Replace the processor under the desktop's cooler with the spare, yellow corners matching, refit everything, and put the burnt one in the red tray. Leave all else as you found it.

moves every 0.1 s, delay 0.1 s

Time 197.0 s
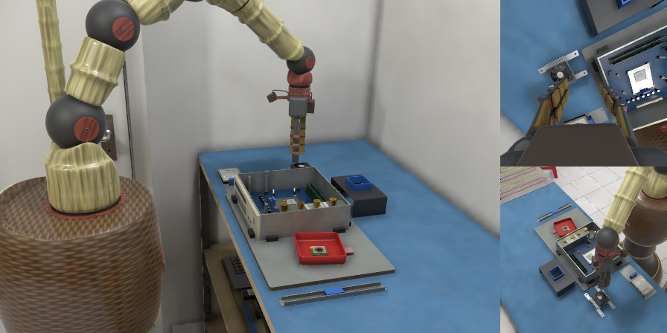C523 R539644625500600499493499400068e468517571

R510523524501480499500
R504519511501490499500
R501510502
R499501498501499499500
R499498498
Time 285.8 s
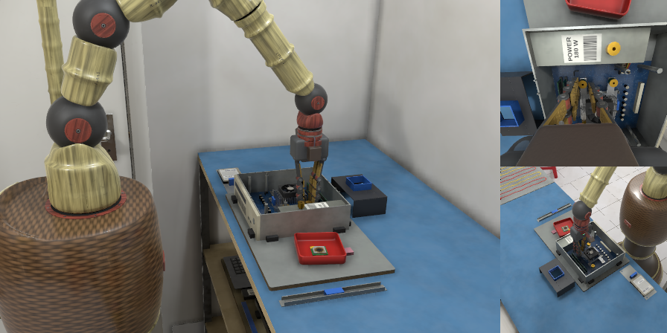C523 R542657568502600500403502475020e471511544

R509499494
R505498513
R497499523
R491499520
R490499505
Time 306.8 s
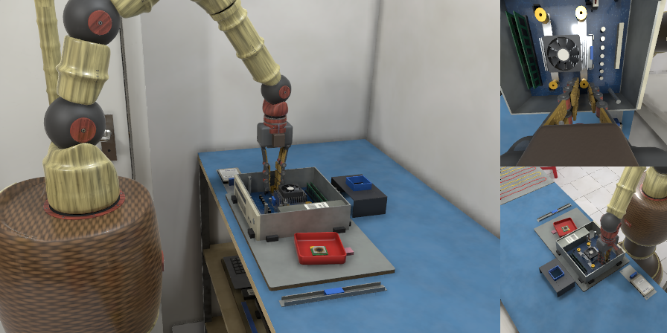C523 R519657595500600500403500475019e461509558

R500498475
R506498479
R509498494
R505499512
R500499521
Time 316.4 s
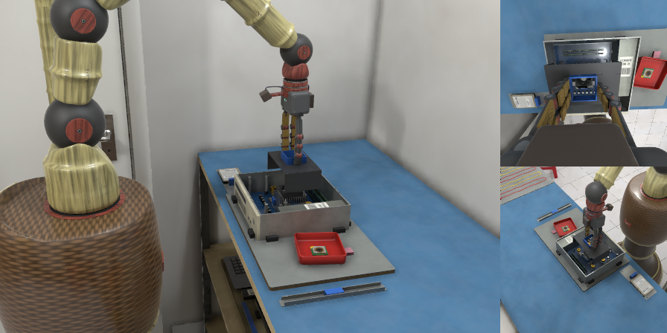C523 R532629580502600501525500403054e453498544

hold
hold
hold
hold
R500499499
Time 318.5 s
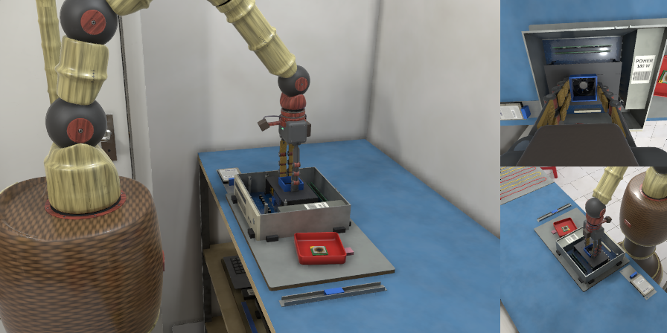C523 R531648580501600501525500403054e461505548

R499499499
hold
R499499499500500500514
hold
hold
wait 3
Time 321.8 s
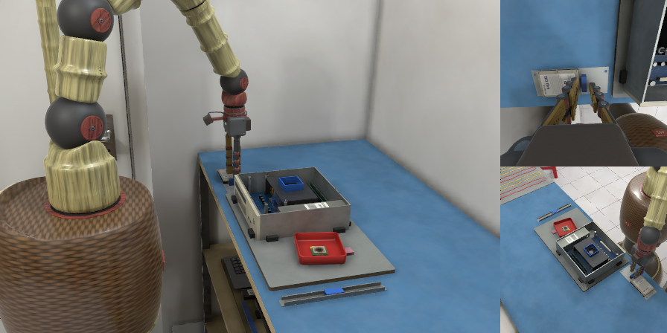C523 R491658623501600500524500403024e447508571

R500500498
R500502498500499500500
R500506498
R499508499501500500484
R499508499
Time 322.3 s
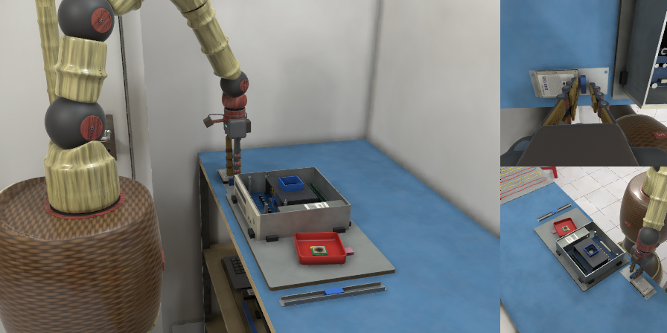C523 R491660622500600500525500403024e447509571

R499506499
hold
hold
hold
hold
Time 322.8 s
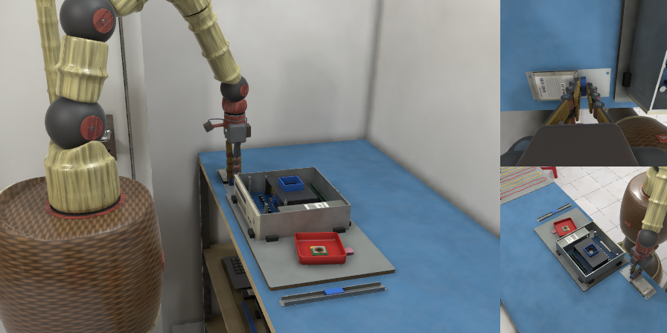C523 R491663622500600501525501403012e448511572

R499498499500500500496
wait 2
R500494499
R500488499
R500473498
R500458496
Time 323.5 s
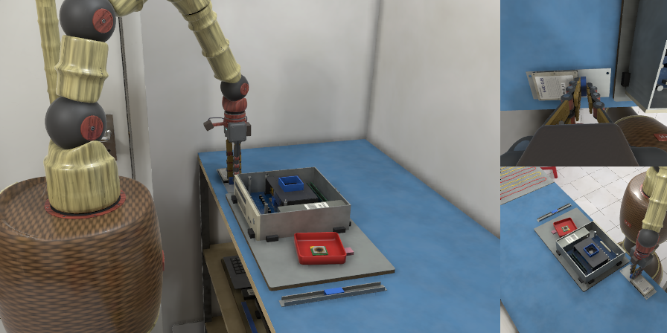C523 R491662622500600500525500403011e448510572

R503447491
R506446485
R510450477500500500500
R514456469
R517466460
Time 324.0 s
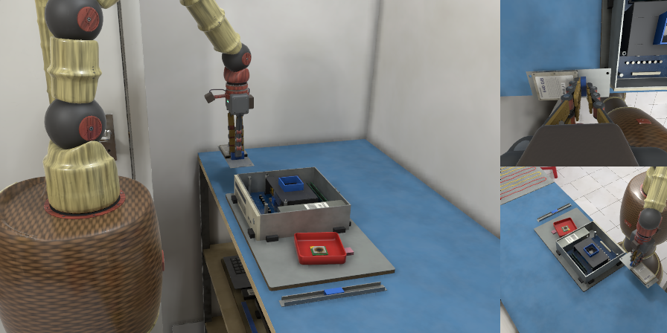C523 R494637616501600501525500403011e440497558

R520475454
R522485451
R523492449
R522497448
R522500449
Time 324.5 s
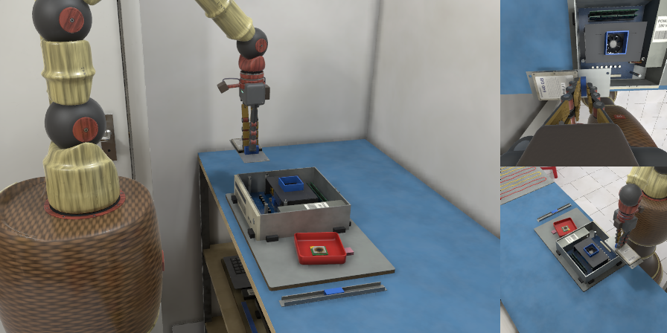C523 R505627593500600501525501403011e437492544

R521508450
R519517454
R514526466
R508529480
R502521491
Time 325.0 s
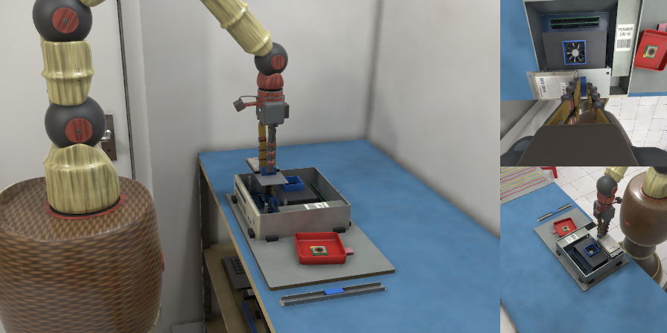C523 R516634569500600501525501403011e444494538

R500509497
R499501498
hold
R499498498501501500500
hold
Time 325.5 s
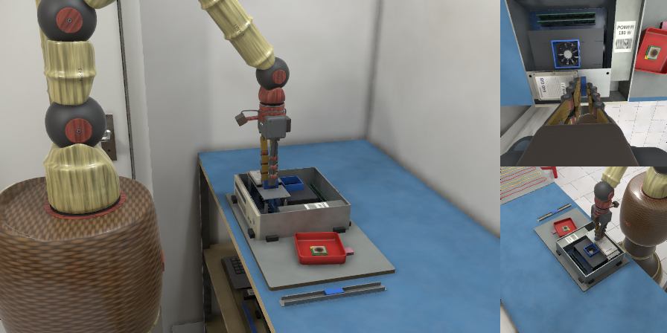C523 R516640567501600500525500403011e448496539

R499498499
R499502499501500500500
R499506499502500501500
R499506499
R499504499502500500500
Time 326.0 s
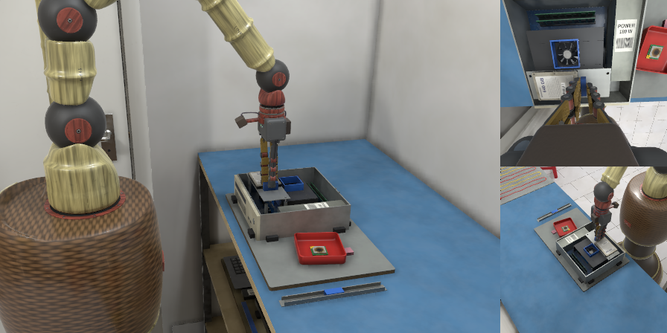C523 R516642567500600501524501403011e449497539

R499502499
R499501498
hold
hold
R499500499500500500512
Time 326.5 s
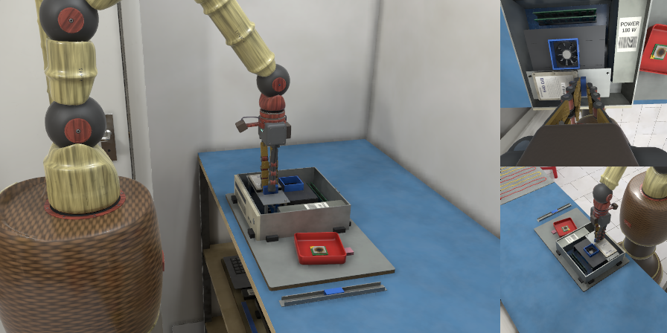C523 R517644567500600502524502403011e450498539

hold
hold
hold
hold
hold
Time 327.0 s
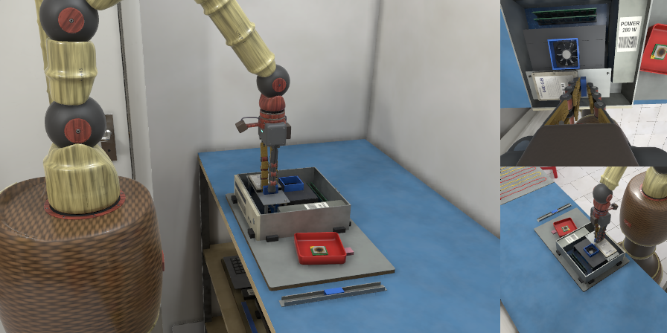C523 R516645567500600502524502403018e450498540

hold
hold
R499497499
R499491499
R500483497501500500509
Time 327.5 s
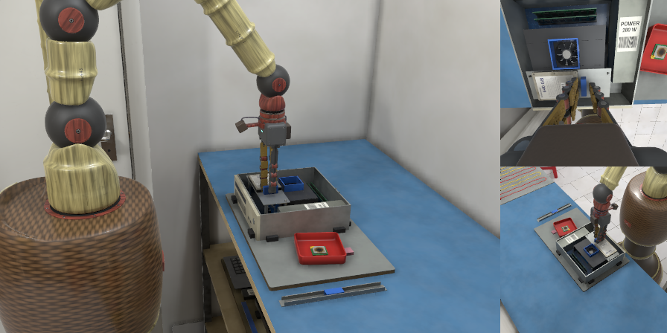C523 R516644567500600502524502403024e450498540

R503477487
R508476475500500500500
R513482462
R516491454
R518497451
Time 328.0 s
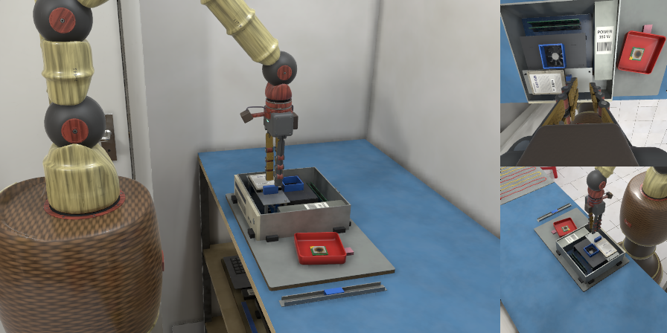C523 R521634555500600503524503403028e446494534

R518499450499500500500
R517500450
R517501450
R517503450
R517505450
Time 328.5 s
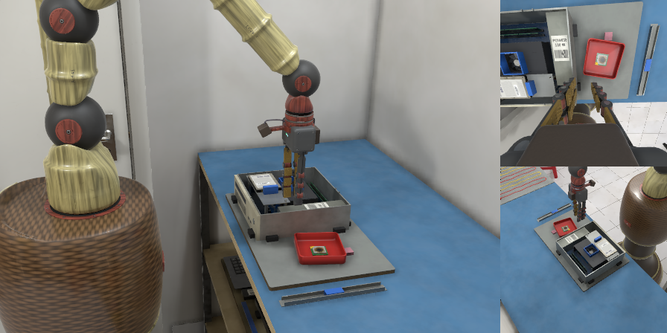C523 R531635529500600503524503403033e451495525

R517506450
R517508451498500499500
R517511452
R517513453
R516518454
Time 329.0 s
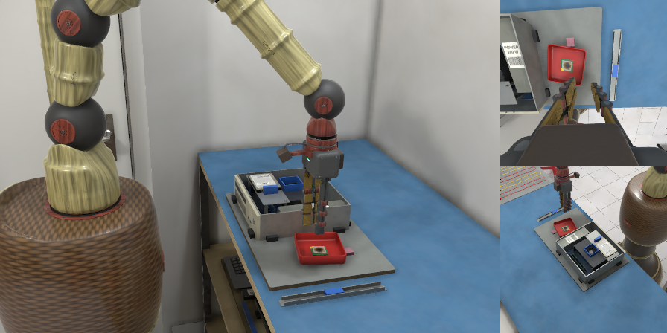C523 R541640502500600502524502403033e461501514

R515523457
R512530464
R510534472
R506533483
R502527493
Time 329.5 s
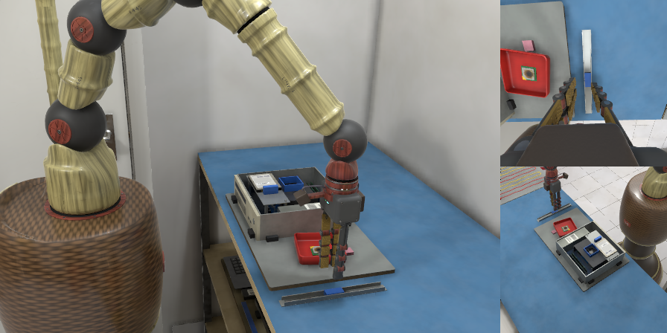C523 R548655483500600502524502403033e473512503

R499515499
R499504501
hold
R499499501499500500500
hold
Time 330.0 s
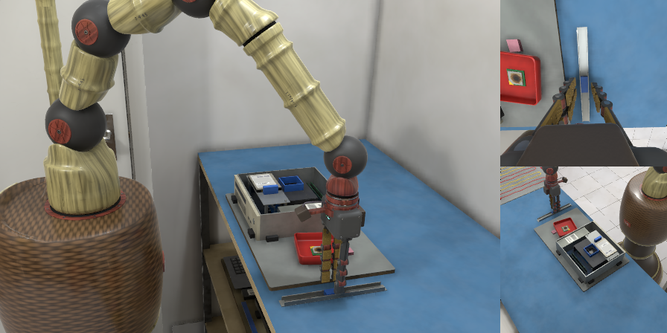C523 R548661482501600501524501403033e477516501

hold
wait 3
R498498502
hold
hold
hold
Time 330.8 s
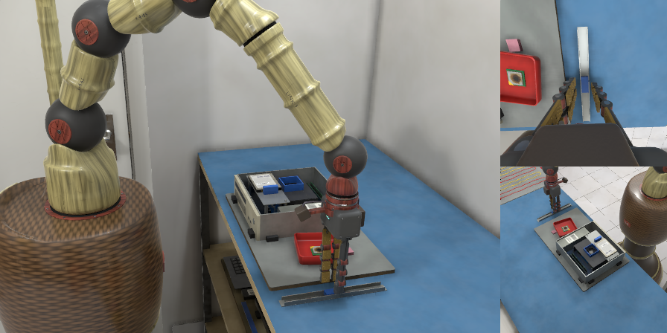C523 R548661482500600501524501403033e477516502

R499499499
R499501498
R498506499
R498510501500499499478
R499510501
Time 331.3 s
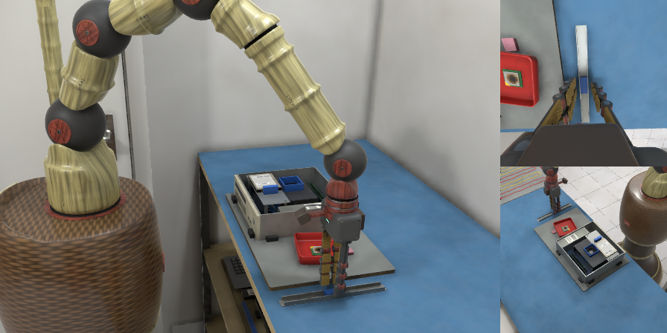C523 R548663481500600501524501403033e478517501

R499506500
R499502500
R499500501
hold
hold
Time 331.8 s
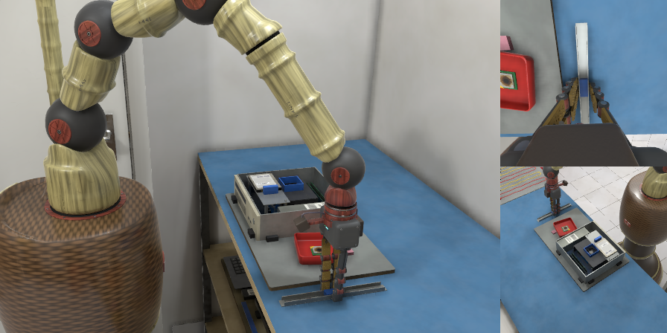C523 R548666481501600501525501403021e479519501

hold
hold
R499494501
R499488501
R498473503
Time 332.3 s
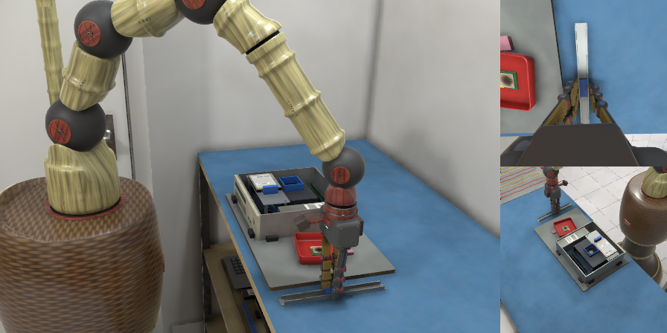C523 R548665481501600501525501403020e479519501

R498459506
R497450513
R495449521
R494453530
R493459537500500501500
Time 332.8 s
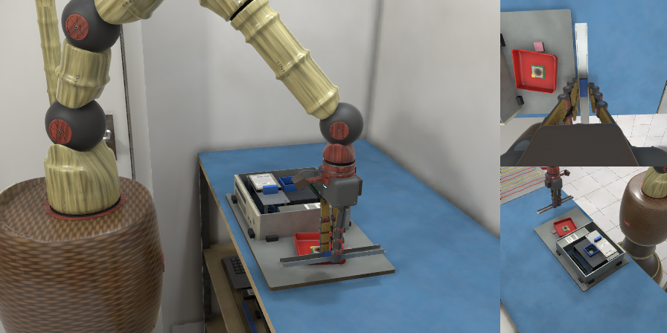C523 R547643488502600500525500403020e469507506

R491466544
R491472549
R490478552
R490482553
R489486554
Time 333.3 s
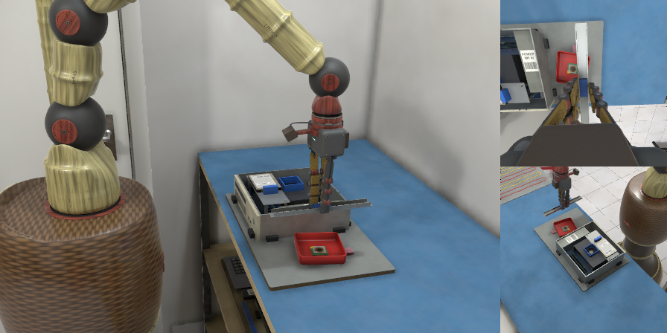C523 R542629513501600500525500403020e458498517

R489490555
R489493555
R489495555
R489496555
R489500554
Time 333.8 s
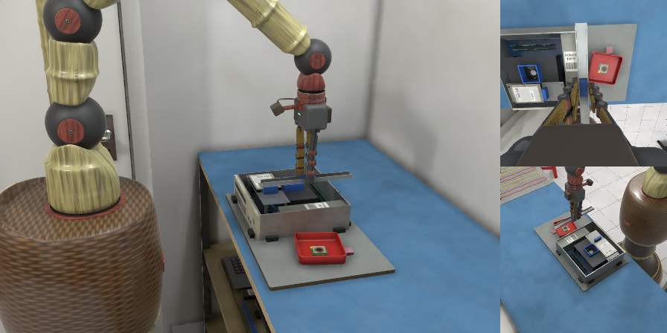C523 R537625542501600500525499403020e452494528

R491513548
R492527539
R495536523501501500500
R497536510
R498526502
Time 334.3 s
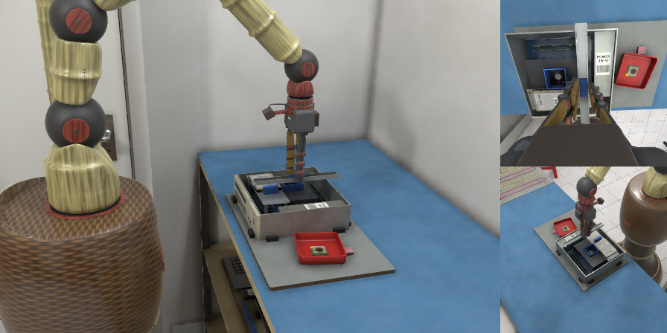C523 R533637562500600500524500403020e455498537

R499513500
R499503499
hold
hold
hold
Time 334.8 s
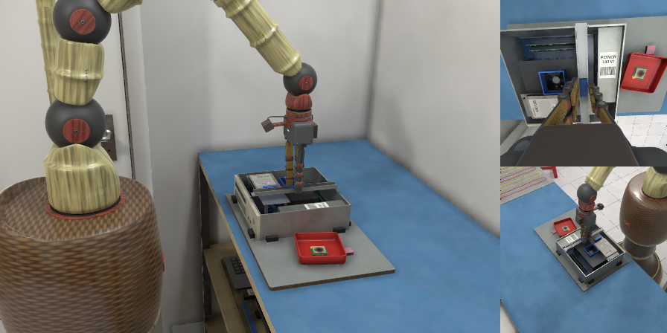C523 R533642562501600500524500403020e459501539

hold
hold
R499498497
hold
hold
R500498499
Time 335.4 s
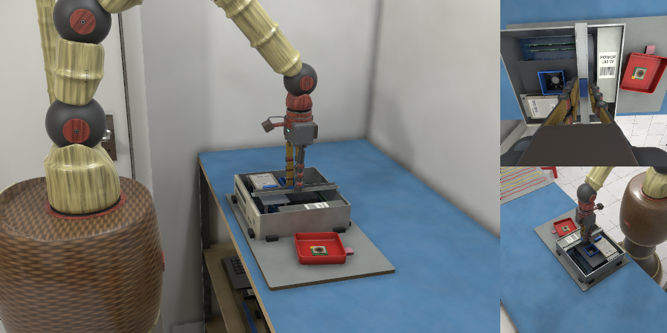C523 R533643562501600500524500403020e459501539

hold
R499499499501500500500
R499502499506499502500
R499505498512499503500
R500505497511500503500
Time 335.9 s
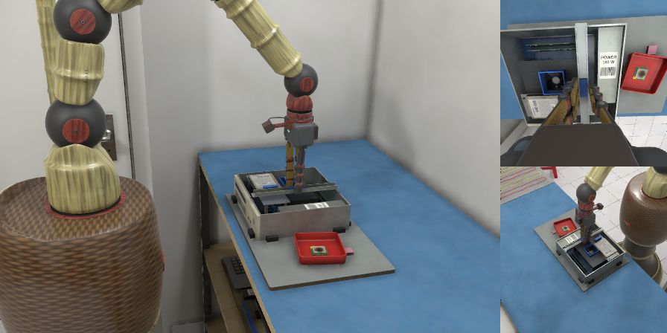C523 R533643562500600504525504403020e460502538

R500502497506500501500
R500499498
R500499497
R500500498495500499500
R499500499490500498500
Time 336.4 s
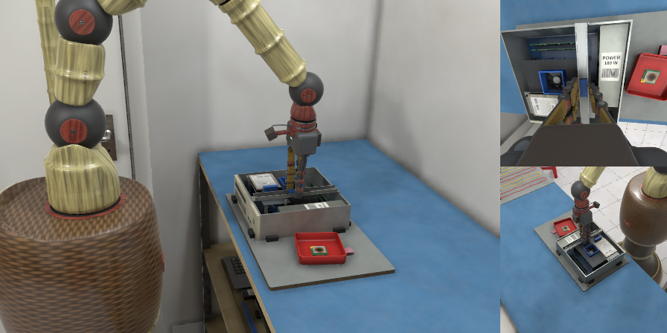C523 R533645561497599514525514404020e462503535

R499501500489500498500
R499501501493500498500
hold
hold
R499503499500500500500
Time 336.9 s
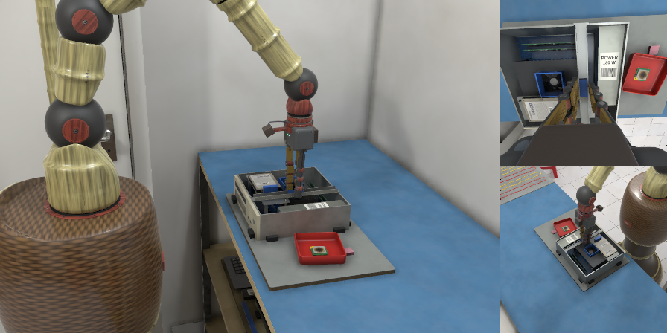C523 R533646562500600501525501403020e461503539

R499505499
R499507499
R499509499
R499511499
R499512499
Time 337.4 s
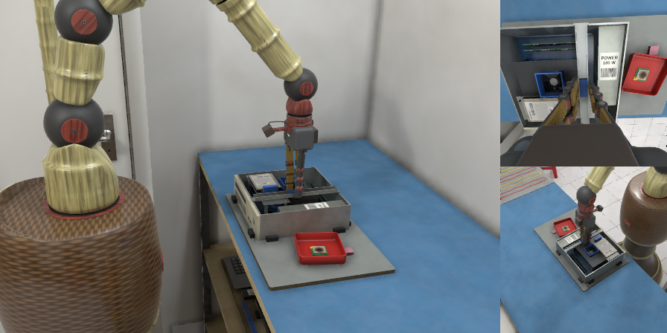C523 R533646562501600501525500403020e462503539

R499513499
hold
hold
R500508499
R500504499
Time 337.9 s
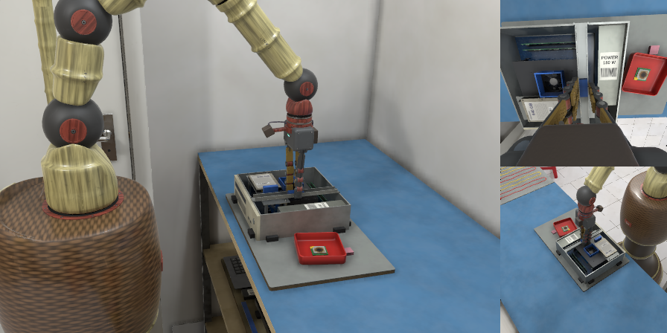C523 R533646562500600500525500403020e462504540

R500499499
R500496499
R500495499
hold
hold
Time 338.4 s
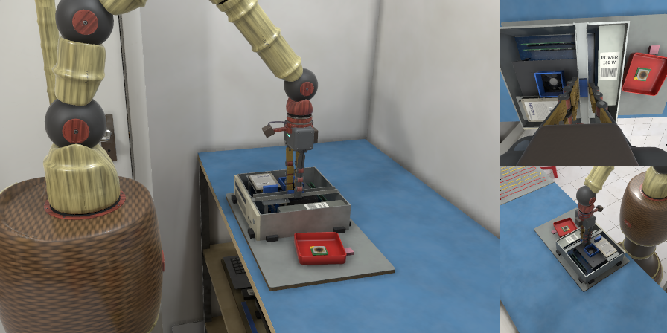C523 R533646562500600500525500403020e461503539

R498497498
hold
hold
hold
R499498499
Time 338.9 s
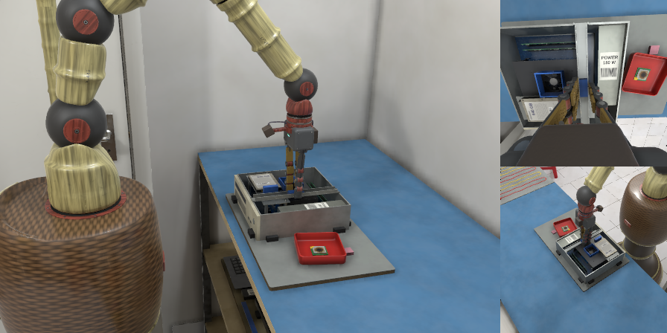C523 R533646562500600500525500403020e461503539

hold
hold
hold
R499498498500500500513
hold
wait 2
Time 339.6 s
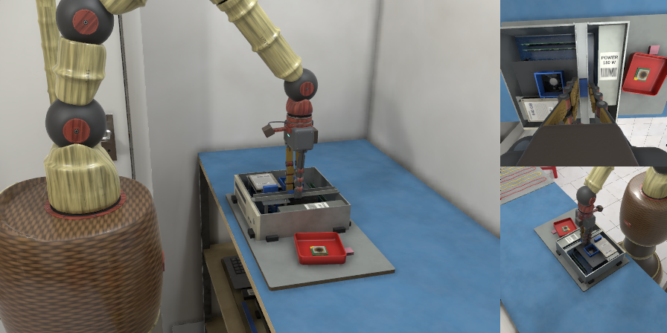C523 R533646562500600500525500403020e461503539

hold
R499499500
R499497500
R499489499
R500480499
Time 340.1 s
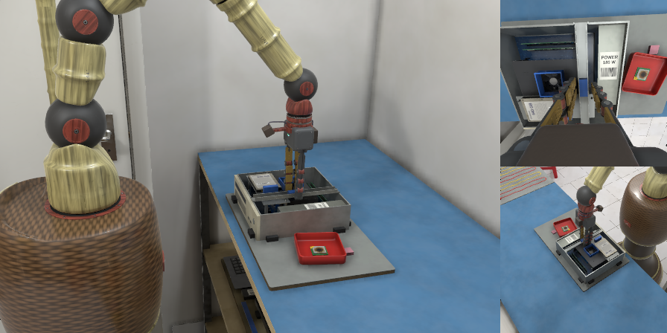C523 R533646562500600500525500403033e461503539

R500474499
R498471499
R496469498
R492468497
R491468496
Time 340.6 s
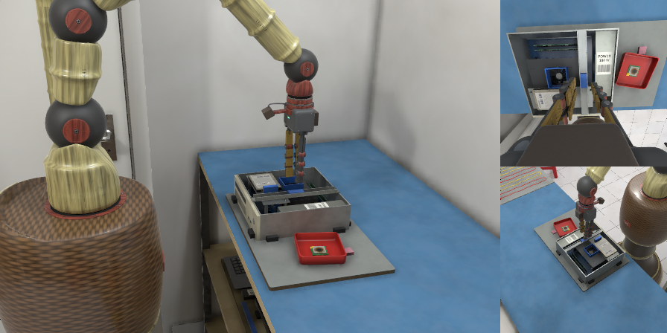C523 R533633562501600500525500403033e454497537

R491469497
R492473497
R494480498
R497489498
hold
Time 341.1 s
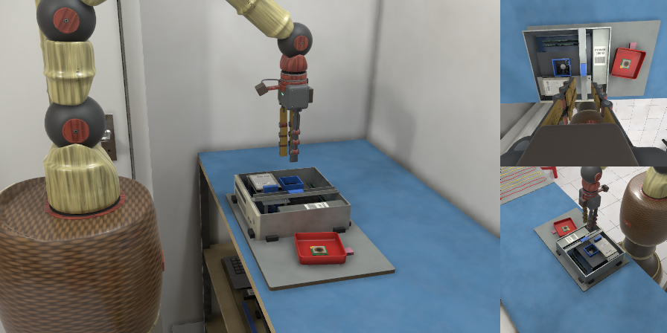C523 R528618561501600500525500403033e444491534

hold
hold
hold
hold
hold
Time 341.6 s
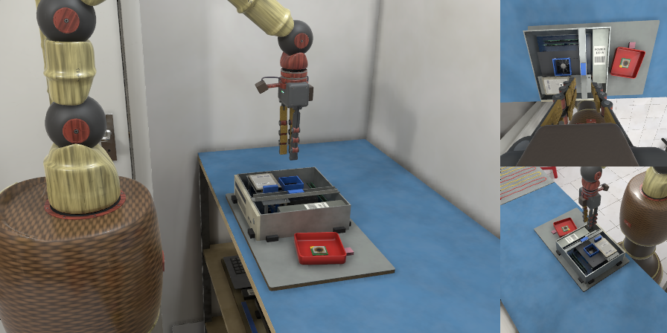C523 R528618561500600500525500403033e444491534

hold
hold
hold
hold
hold
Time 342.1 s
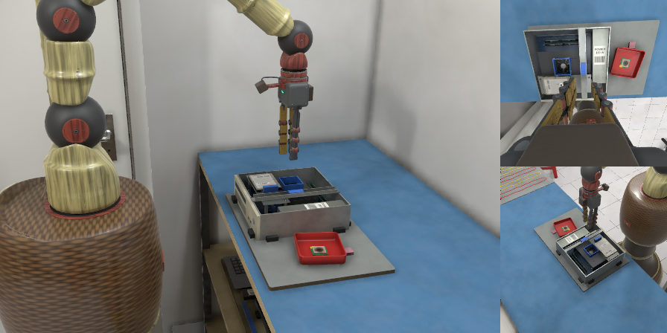C523 R528618561500600500525500403033e444491534

done
